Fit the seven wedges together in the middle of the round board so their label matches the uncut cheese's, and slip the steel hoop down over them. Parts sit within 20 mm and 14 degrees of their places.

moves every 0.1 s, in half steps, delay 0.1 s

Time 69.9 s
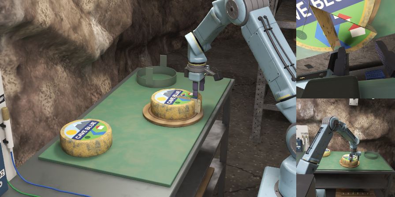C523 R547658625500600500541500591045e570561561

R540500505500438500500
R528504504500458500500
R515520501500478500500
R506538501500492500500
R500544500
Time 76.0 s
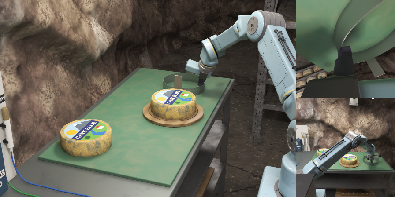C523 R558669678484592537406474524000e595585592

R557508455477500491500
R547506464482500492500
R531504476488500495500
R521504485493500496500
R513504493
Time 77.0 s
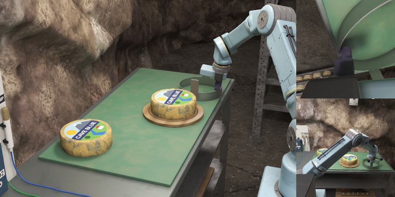C523 R572670666492598518405487528000e601581590

R497428505
R497412503500500500522
R498424500
R498450500498502500500
R494478499499510502500
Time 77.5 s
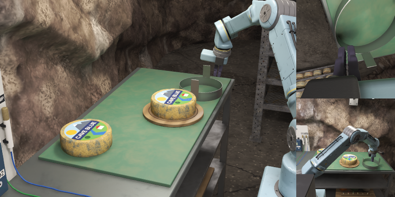C523 R572653667492598518405487528010e602574586

R488494495497522503500
R478500487491540504500
R469500483489558507500
R462502478487572507500
R461502476487578505500
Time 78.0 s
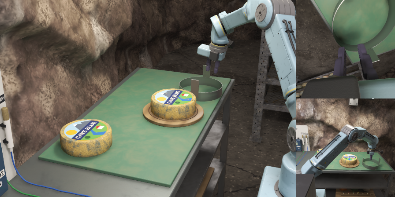C523 R567650665493599515418486555022e597573584

R460500477486582503500
R457500475486582503500
R457500475488582503500
R460500477490580500500
R462500478489574498500
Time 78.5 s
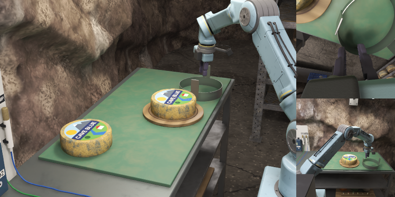C523 R556650658497600506480493598022e584574582

R465502482491568498500
R474502486493550498500
R486504491496530499500
R493504498498514500500
R498502499
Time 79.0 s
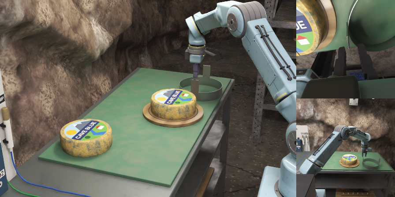C523 R548651654500600500533500594022e575576580

hold
hold
R498516499500504498500
R496534499500506498500
R499544504500504500500
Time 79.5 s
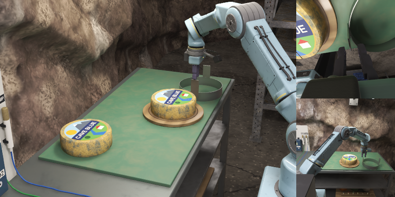C523 R547653653500600500536500593022e575577580

R505542511
R505534511
R502520508
R500506502
hold
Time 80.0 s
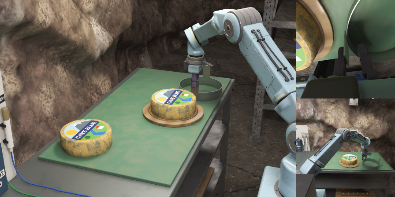C523 R548661655500600500537500593022e574582583

hold
R502502501500500500478
hold
hold
hold
hold
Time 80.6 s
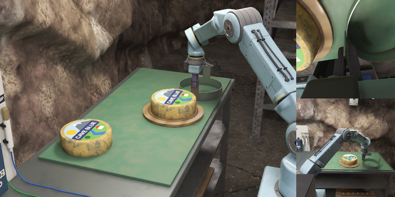C523 R548662655500600500537500593003e574582583

hold
hold
hold
R500484500
R500464500
R498432499
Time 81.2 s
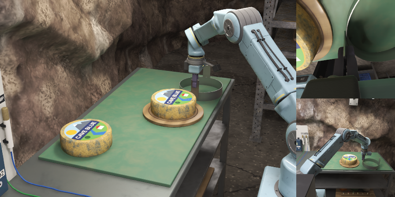C523 R548661655500600499537501593002e574581583

R494410491
R483420473
R470442452
R454470429
R444488413502498500500
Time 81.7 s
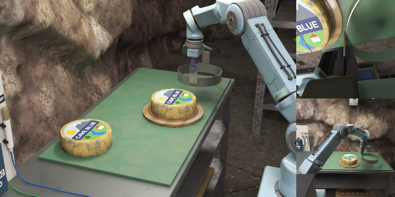C523 R544643650499600499538501593002e574573576

R442498405
R442498405501498498500
R442498403
R442498405
R446498410502498500500
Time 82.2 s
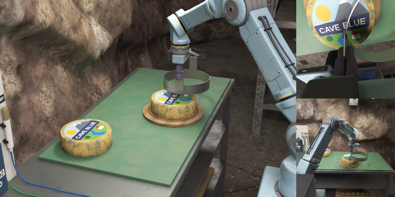C523 R528642624500600499537501593002e569561560

R453496423
R464498445
R477498464
R490498484
hold
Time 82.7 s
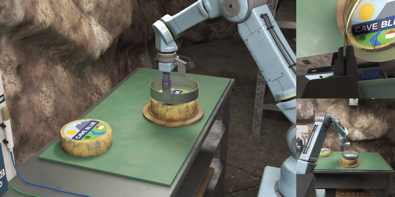C523 R517642606500600499536501593002e565557550

hold
R500502502
R501508504504500499500
R501514504
R500516502
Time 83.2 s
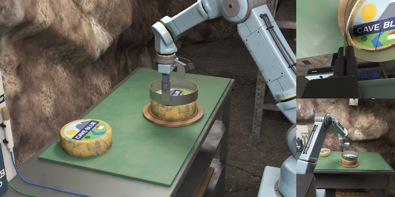C523 R516643606500600500536500593002e565557550

R500524500
R500532500
R500538500
R500538500
R500534500
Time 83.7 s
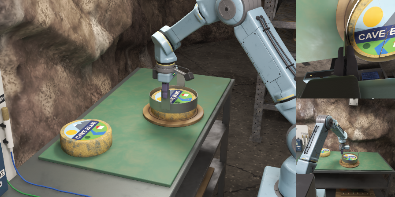C523 R516652606500600500536500593002e563560552

R500526500
R502516500
R502508501
hold
R500498500
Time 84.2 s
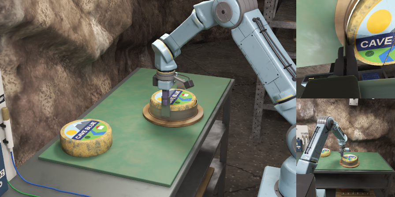C523 R516658606500600500536500593002e561562554

hold
hold
R500500500500500500510
R500500500500500500506
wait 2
R500494500500500500540
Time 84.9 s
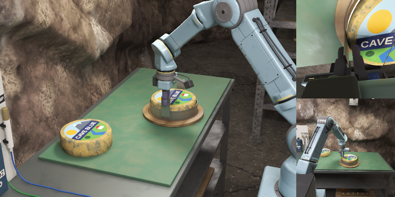C523 R516658606500600500536500593012e561562554

R499484496500500500540
R499466494500500500540
R499446496500500500540
R507432496500500500540
R519426493500500500528
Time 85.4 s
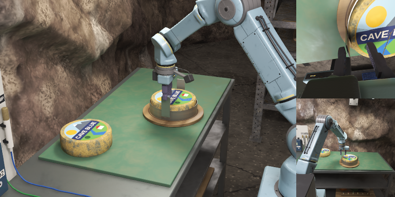C523 R516651605500600500536500593044e563559551

R528430489
R536442487
R538456487
R532472488
R521486493
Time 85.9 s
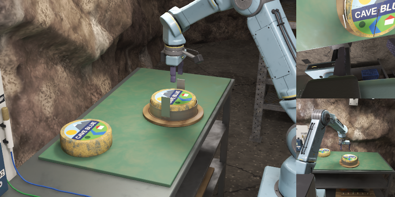C523 R524634602500600500536500593072e572551544

R507494496
hold
hold
hold
hold
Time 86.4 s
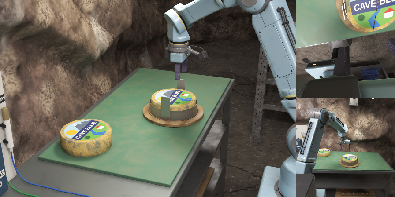C523 R527632601500600500536500593072e575549542

hold
hold
hold
hold
hold
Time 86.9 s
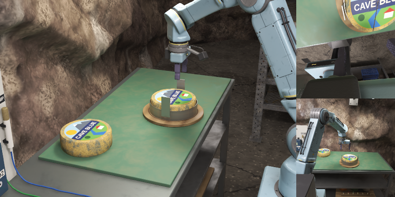C523 R527632601500600500536500593072e574549542

hold
hold
hold
hold
hold
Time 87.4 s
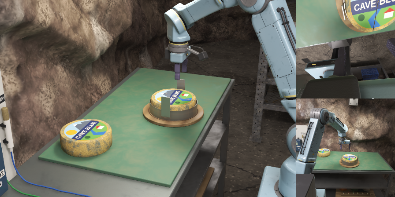C523 R527632601500600500536500593072e574549542

done
